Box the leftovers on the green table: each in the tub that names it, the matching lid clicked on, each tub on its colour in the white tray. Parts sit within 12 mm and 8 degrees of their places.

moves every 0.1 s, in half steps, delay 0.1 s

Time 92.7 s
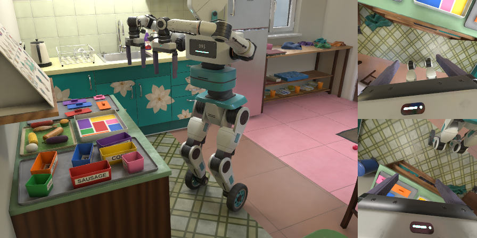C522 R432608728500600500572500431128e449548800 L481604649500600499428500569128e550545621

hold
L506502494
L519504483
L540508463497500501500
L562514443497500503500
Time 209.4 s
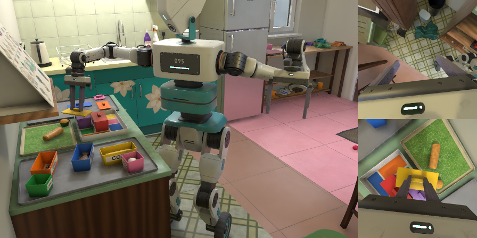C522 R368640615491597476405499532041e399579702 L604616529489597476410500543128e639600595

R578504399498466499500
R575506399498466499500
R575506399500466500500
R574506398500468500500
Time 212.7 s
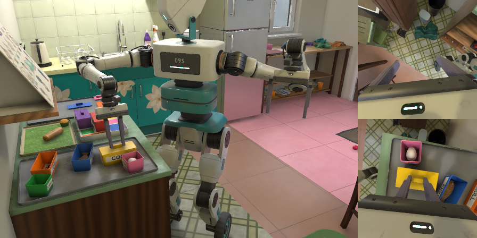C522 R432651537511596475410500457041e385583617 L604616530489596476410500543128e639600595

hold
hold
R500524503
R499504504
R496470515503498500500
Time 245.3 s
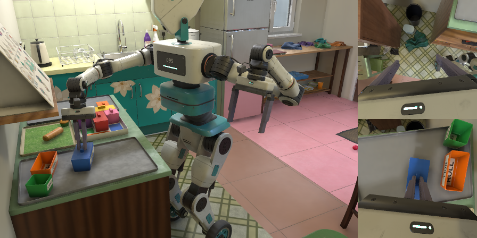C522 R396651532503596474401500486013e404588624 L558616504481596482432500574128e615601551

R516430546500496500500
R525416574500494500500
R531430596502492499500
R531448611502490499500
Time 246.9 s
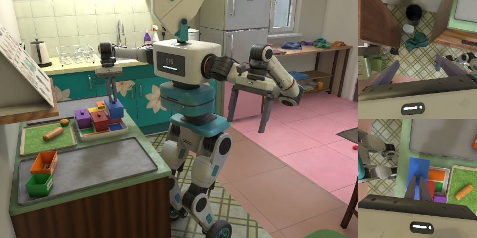C522 R415628617509597476408499460013e395581704 L558616504481596482432500574128e615601551

R500500506501500498500
hold
R500500500
hold
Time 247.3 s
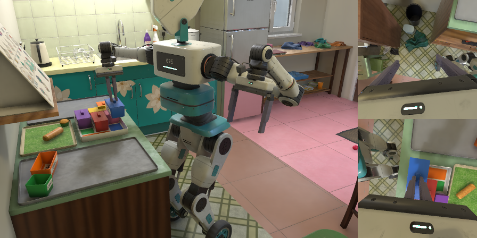C522 R415628618510597476408500460013e397580707 L558616504481597482432500574128e615601551

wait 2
R500514500e503494505 Le504490509
R500530500
R500544500
R500552500
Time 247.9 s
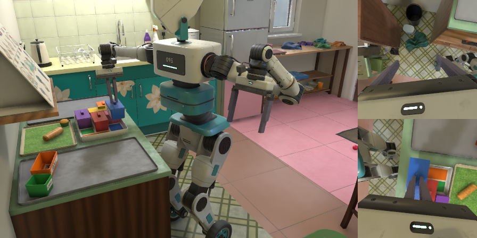C522 R415632618510597476408500460013e397580708 L558616504481596482432500574128e616600552

R500554500
R502554501
R500552500
R500546500
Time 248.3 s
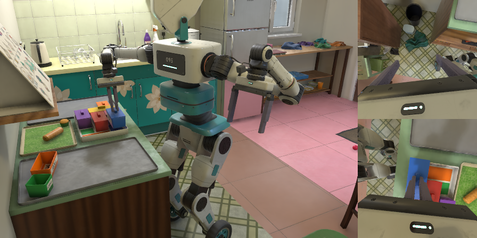C522 R415644618510597476408500460013e398583709 L558616504481597482432500574128e616600552

R500534500
R500520500
R500510500
hold
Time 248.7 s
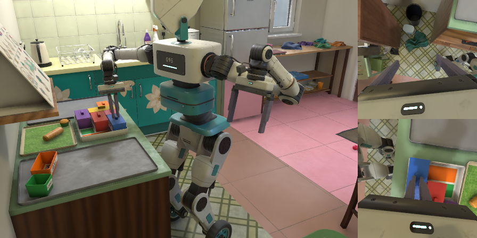C522 R415651618510596476408500460013e398585709 L558616504481596482432500574128e616600552

hold
R500506500500500500512
hold
hold
hold
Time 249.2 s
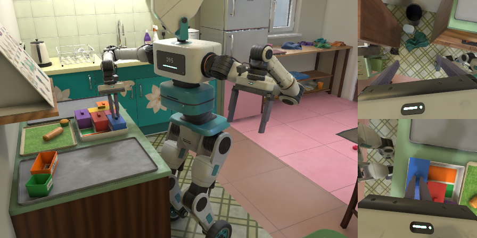C522 R415651618510596476408500460013e399585709 L558616504481596482432500574128e616600552

hold
hold
R500498500
R500482500
R497464495501498502500
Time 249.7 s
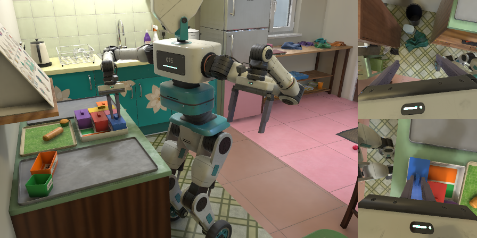C522 R415651618510596476408500460025e398585709 L558616504481597482432500574128e616600552

R483454470500486515500
R467456439501472527500
R452474412502462536500e457498388
R442494394505456541494
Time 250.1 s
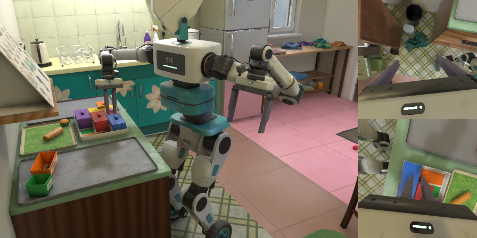C522 R410642609500597477416488447025e394585701 L558616504481596482432500574128e616600552

R436502387508454544500
R434502386510452544500
R434502388515452544500
R434502388519454545500
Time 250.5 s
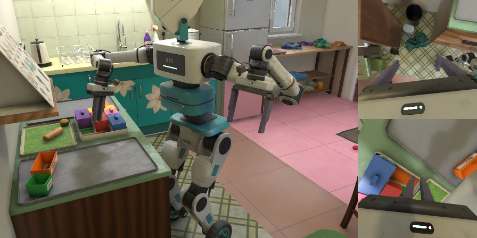C522 R397642585477595480447471420019e388585672 L558616504481597482432500574128e616600552

R434502388521454545500
R436502387523456544500
R436502387527458543500
R436500388530458542500
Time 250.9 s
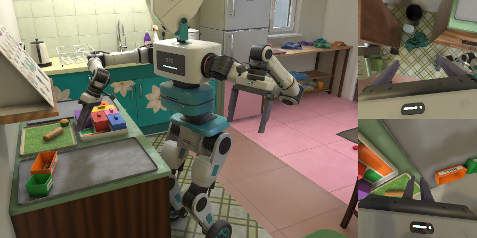C522 R383643560453587485486476404019e392582646 L558616504481596482432500574128e616600552

R438500395531462538500
R445500406528468533500
R461500431517480521500
R476500460506490510500
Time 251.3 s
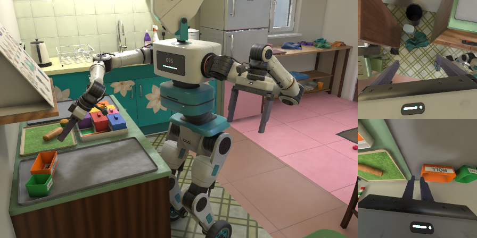C522 R371642539436576489514498401019e405580622 L558616504481597482432500574128e616600552

R486502482501496504500
R495502495
hold
hold
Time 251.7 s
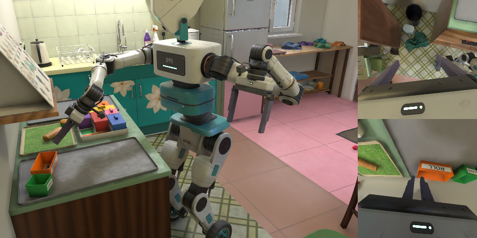C522 R369643535434574489517500401019e409581617 L558616504481597482432500574128e616600552

hold
hold
hold
R488508499
R474516495
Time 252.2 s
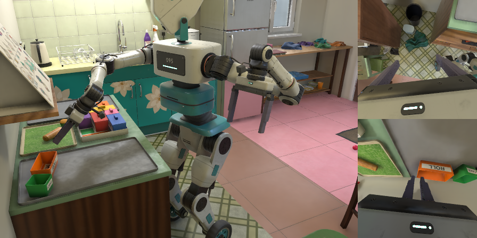C522 R369642535434574489517500401019e409581617 L558616504481597482432500574128e616600552

R458528492
R449538490
R459546491
R478548496
